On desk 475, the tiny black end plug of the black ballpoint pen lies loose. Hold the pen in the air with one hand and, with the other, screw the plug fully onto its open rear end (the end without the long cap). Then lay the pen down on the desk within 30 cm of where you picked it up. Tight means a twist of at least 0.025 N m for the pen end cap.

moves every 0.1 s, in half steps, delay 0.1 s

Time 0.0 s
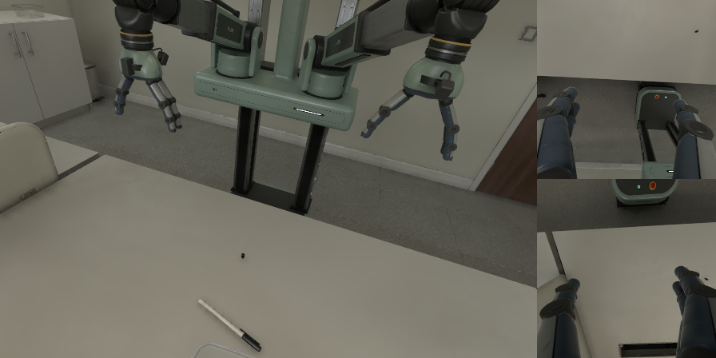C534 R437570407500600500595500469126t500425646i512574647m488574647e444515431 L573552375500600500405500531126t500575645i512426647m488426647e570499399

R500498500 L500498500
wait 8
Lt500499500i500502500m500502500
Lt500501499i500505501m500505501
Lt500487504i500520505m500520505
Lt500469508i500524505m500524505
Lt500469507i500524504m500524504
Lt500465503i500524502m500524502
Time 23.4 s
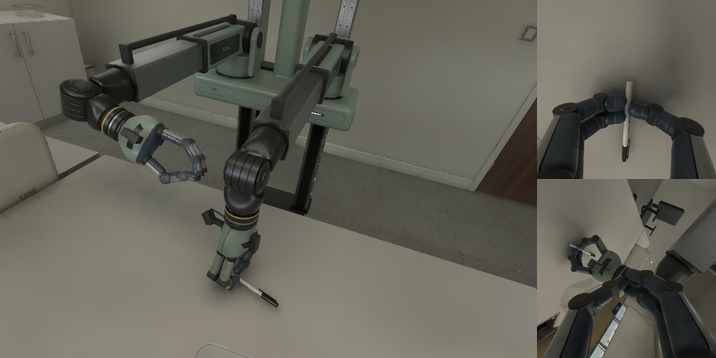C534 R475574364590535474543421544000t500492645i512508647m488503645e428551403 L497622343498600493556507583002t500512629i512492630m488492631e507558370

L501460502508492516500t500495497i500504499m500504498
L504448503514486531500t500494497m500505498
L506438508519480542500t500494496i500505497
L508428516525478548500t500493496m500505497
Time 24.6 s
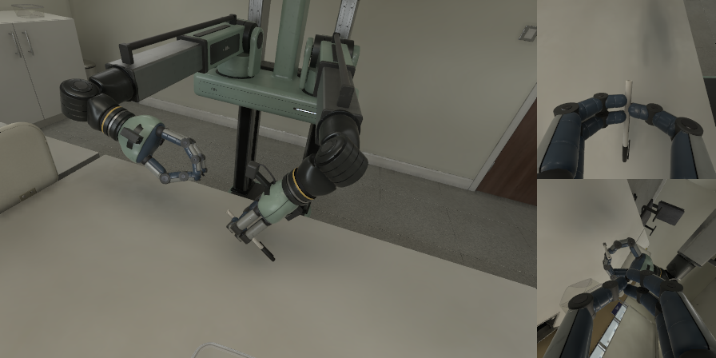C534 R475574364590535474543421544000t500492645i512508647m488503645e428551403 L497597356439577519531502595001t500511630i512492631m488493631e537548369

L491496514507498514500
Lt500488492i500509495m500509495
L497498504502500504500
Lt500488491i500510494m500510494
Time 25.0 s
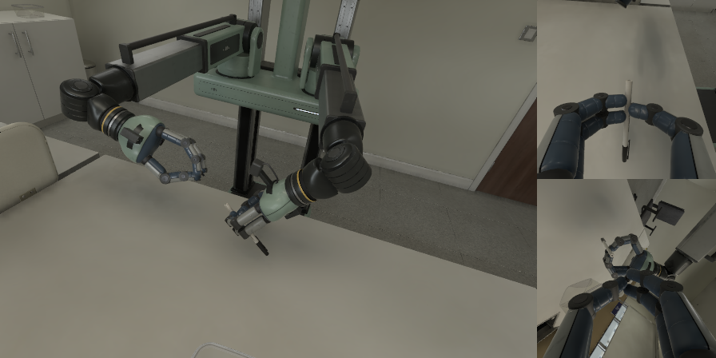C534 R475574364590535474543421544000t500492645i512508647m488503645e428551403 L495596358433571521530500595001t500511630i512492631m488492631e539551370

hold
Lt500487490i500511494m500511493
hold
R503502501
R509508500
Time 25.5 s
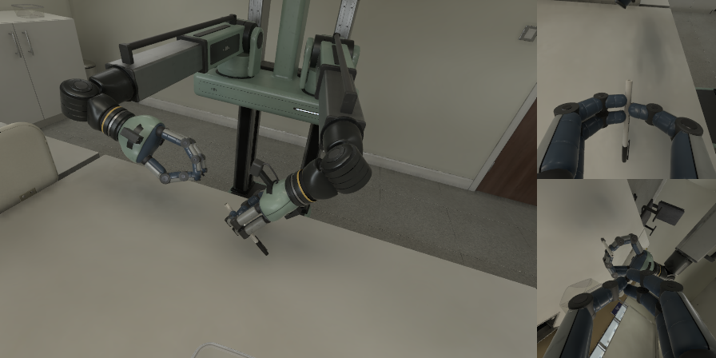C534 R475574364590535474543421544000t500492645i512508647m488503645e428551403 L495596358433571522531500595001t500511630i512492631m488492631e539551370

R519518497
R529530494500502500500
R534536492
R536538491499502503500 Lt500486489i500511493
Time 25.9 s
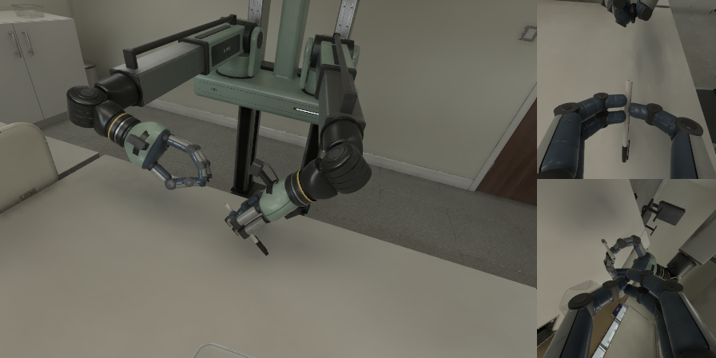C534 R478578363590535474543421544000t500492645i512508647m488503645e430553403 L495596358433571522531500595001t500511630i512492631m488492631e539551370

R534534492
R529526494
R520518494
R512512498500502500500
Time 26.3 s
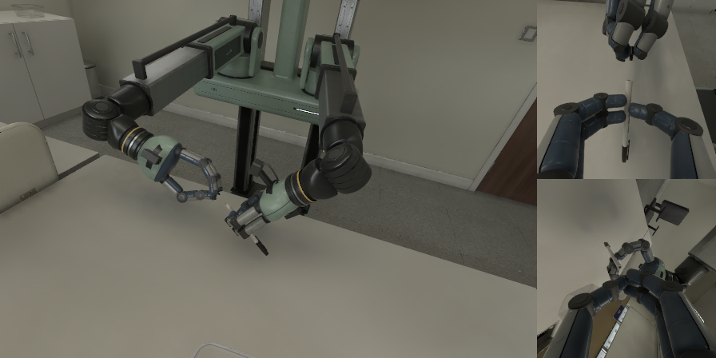C534 R483583361589536473544422544000t500492645i512508647m488503645e435558402 L495596358433571522531500595001t500511630i512492631m488492631e539551370

hold
hold
hold
hold
hold
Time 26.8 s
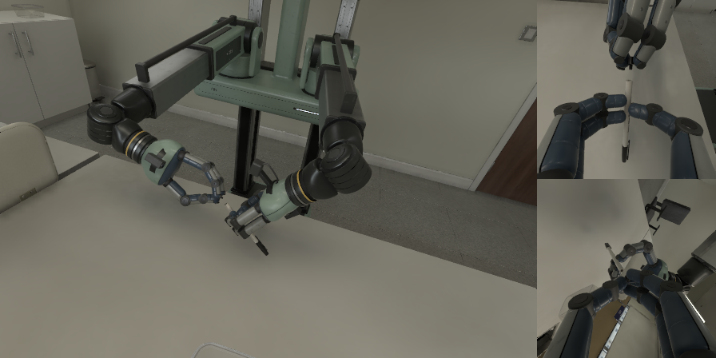C534 R484585361589536472545422543000t500492645i512508647m488503645e437559402 L495596358433571522531500595001t500511630i512492631m488492631e539551370

R500498500
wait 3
R504506498
R508512498
R510514497
hold
hold
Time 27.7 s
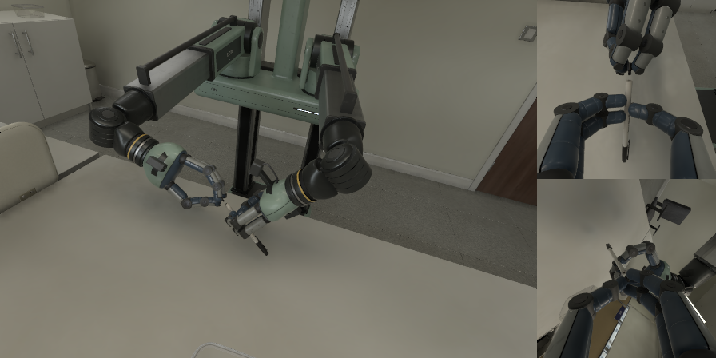C534 R485586361589536472545422543000t500492645i512508647m488503645e437561401 L495596358433571522531500595001t500511630i512492631m488492631e539551370

hold
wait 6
R502500499
hold
R503502501
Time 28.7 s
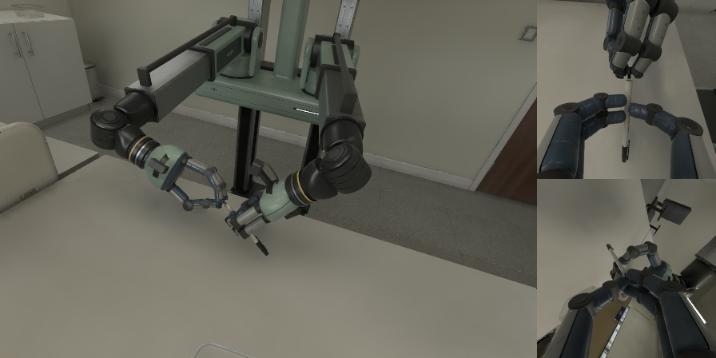C534 R485587360589536472545422544000t500492645i512508647m488503645e438561401 L495596358433571522531500595001t500511630i512492631m488492631e539551370

R503502501
hold
R500500500
R498500501
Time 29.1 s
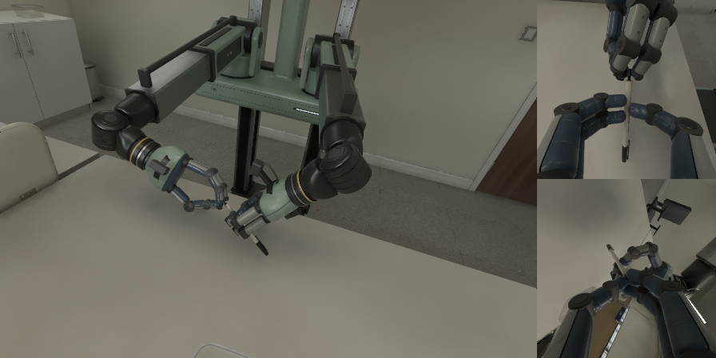C534 R486587360589536472545422544000t500492645i512508647m488503645e438562401 L495596358433571522531500595001t500511630i512492631m488492631e539551370

R498502501
hold
R498502501
R500498500502500508500
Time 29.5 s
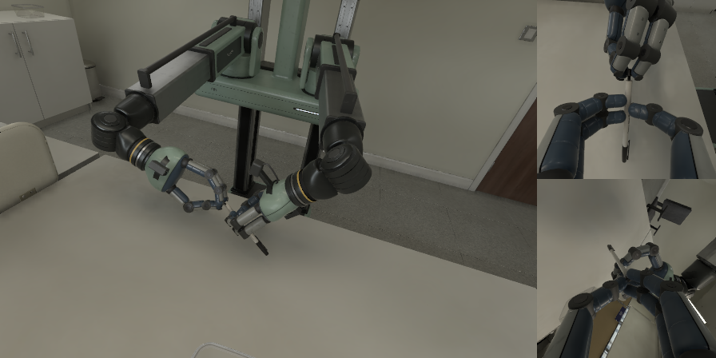C534 R486588360589536472545422544000t500492645i512508647m488503645e438562401 L495596358433571522531500595001t500511630i512492631m488492631e539551370

R500496500504500516500
R504492500507500523500
R506492499508500525500
R504494500506500520500
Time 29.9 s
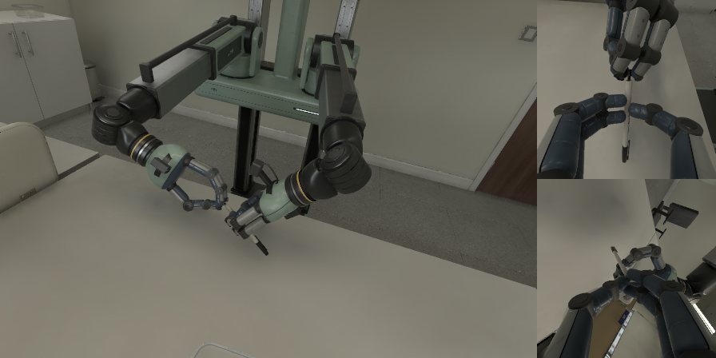C534 R486588360586544473551425542000t500493645i512508647m488503645e439559401 L495596358433571522531500595001t500511630i512492631m488492631e539551370

hold
R500496500501500506500
R500498500
hold
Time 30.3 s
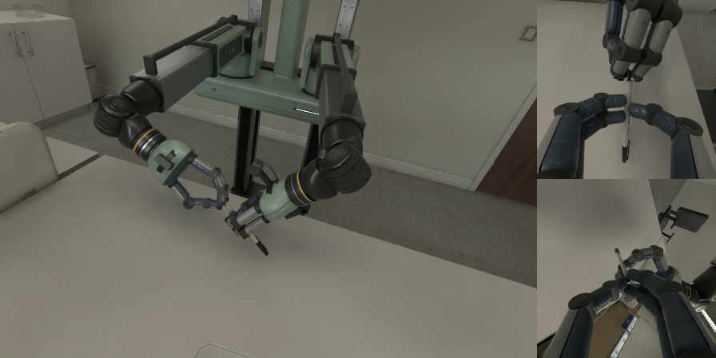C534 R486587360583550474556428540000t500493645i512508647m488503645e442554400 L495596358433571522531500595001t500511630i512492631m488492631e539551370

hold
hold
hold
Lt500485488i500511494m500511494
hold
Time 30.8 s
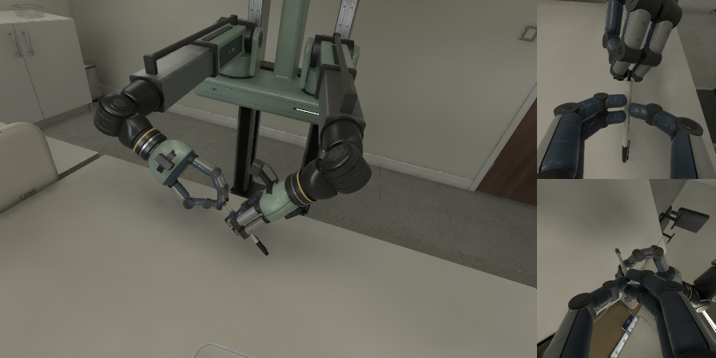C534 R486587360582550474557428540000t500493645i512508647m488503645e442554400 L495596358433571522531500595001t500511630i512492631m488492631e539551370

hold
R503496501503500505500
R504496500504500512500
R506496499505500513500
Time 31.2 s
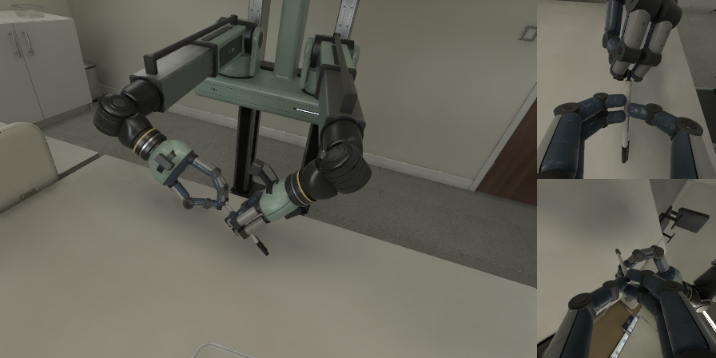C534 R486588360582551474557428540000t500493645i512508647m488503645e442554400 L495596358433571522531500595001t500511629i512492632m488492632e539551370

R504496500504500512500
R504496500502500508500
hold
hold
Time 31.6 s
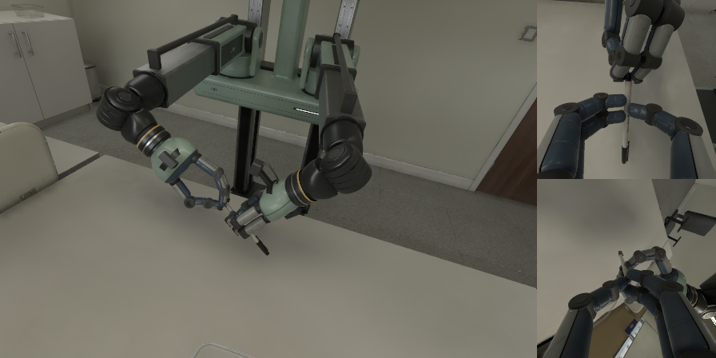C534 R487587360579557476562431538000t500493645i512508647m488503645e444551399 L495596358433571522531500595001t500510629i512492632m488492632e539551370

R500498500
hold
hold
Rt500502499i500497499
Rt500499500i500499500m500499500
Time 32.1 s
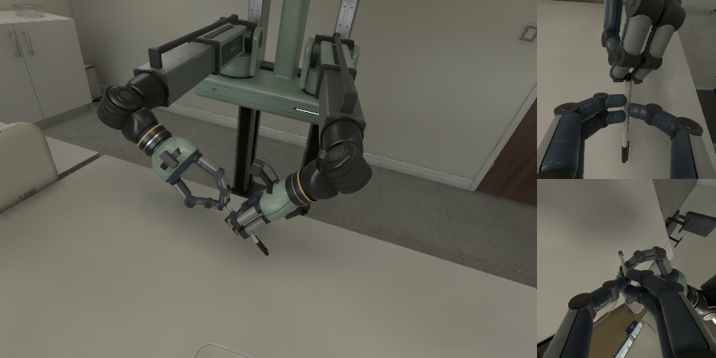C534 R487587360578557476562432538000t500493645i512508647m488503645e445550399 L495596358433571522531500595001t500510629i512492632m488492632e539551370

Rt500498500i500502500m500502500
Rt500496500i500504500m500505500
Rt500493500i500508500m500510501
Rt500493500i500508499m500510501
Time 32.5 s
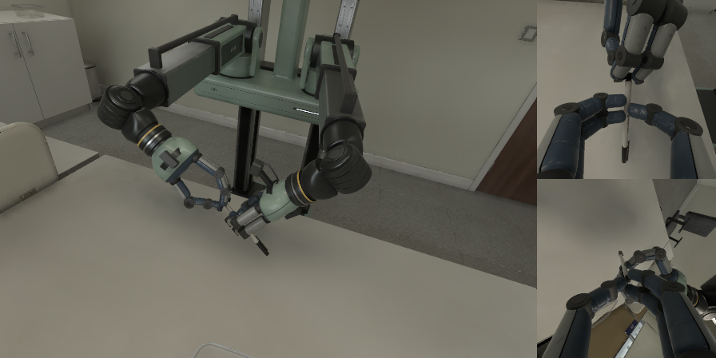C534 R487587360578557476562432538001t500490645i512511647m488505645e445550399 L495596358433571522531500595001t500510629i512492632m488492632e539551370

Ri500504499
Rt500498500i500501500m500504501
R501498502494492505500i500499500
R503496501480478517500
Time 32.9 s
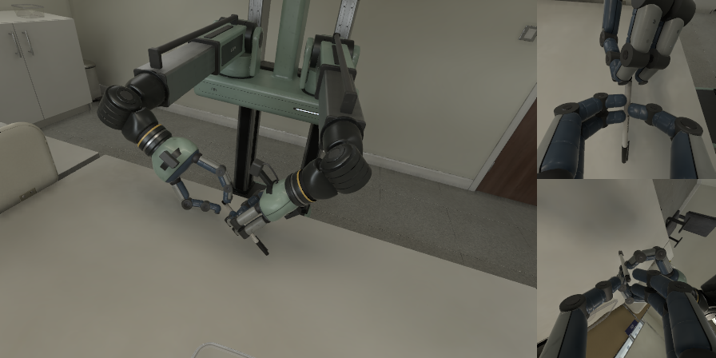C534 R487587360578558476562432538014t500484645i512516646m488514646e445550399 L495596358433571522531500595001t500510629i512492632m488492632e539551370

R504492500461458529500i500499500m500501500
R504492500439440538500
R504492500431434540500
R504492503433440539500
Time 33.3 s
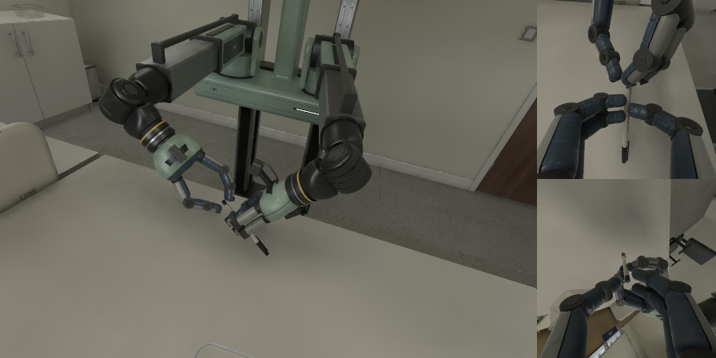C534 R487587360574565480559454566014t500484645i512515646m488515646e447547397 L495596358433571522531500595001t500510629i512492632m488492632e539551370

R504492503449456531500
R504494503470474520500
R501496502
hold
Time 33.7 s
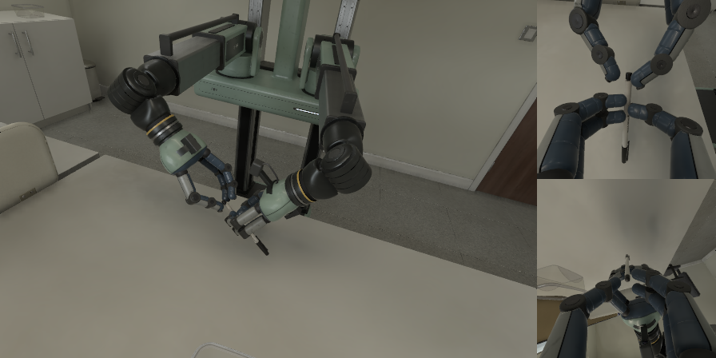C534 R488586360568570478545483587014t500484645i512515646m488515646e451543398 L495596358433571522531500595001t500510629i512492632m488492632e539551370

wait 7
R500498500
R502496499
hold
Lt500486489i500512492
hold
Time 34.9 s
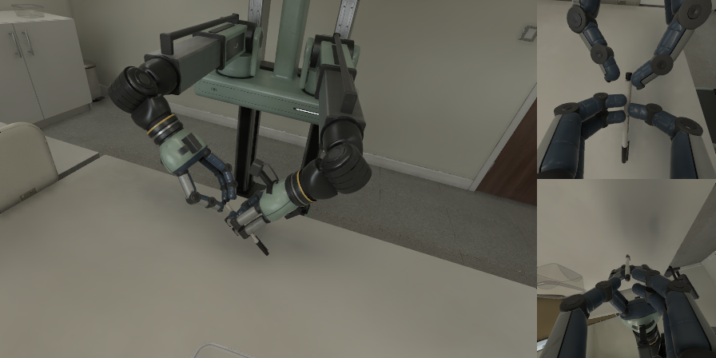C534 R488586360567571478545484588014t500484645i512515646m488515646e451542398 L495596358433571522531500595001t500510629i512492632m488492632e539551370

hold
Rt500505500i500495500m500495500
hold
Rt500505500i500495500
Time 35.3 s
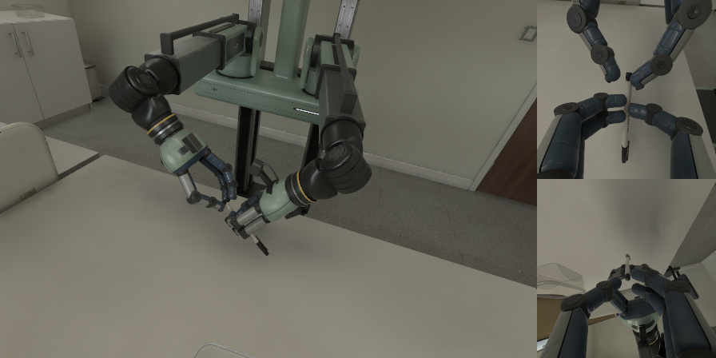C534 R488586360567571478545484588010t500486645i512513647m488513647e451542398 L495596358433571522531500595001t500510629i512492632m488492632e539551370

Rt500505500i500495500m500495500
Rt500505500i500499500m500495500
Rt500505500m500495500
Rt500501500i500498499m500499500
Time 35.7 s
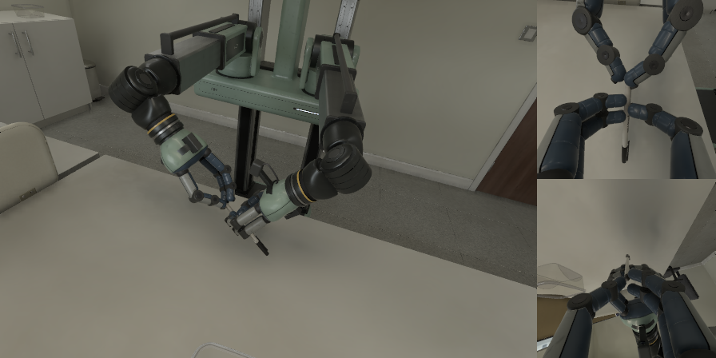C534 R488586360567571478545484588001t500491646i512511647m488507647e451542398 L495596358433571522531500595001t500510629i512492632m488492632e539551370

Rt500503498i500494498m500499499
Rt500505497i500491497m500497498
Ri500492497
Rt500506498m500497499
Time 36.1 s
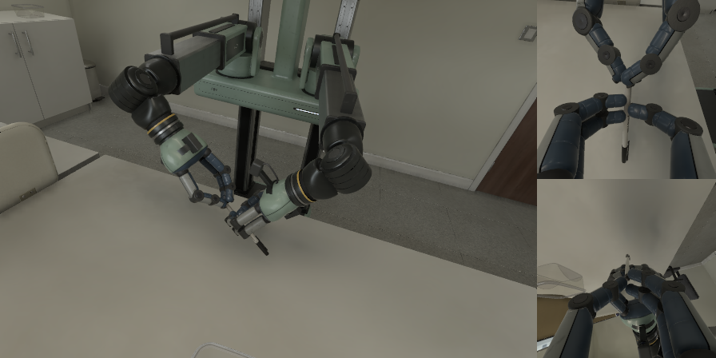C534 R488586360567571478545484588000t500493645i512510647m488505645e451542398 L495596358433571522531500595001t500510629i512492632m488492632e539551370

Ri500492497
R500498500502502499500t500507497i500491497m500497499
R500500500515518494500t500508496i500490496m500497498
R499500498535536489500m500496498
R497500499560562480500t500508496i500489496
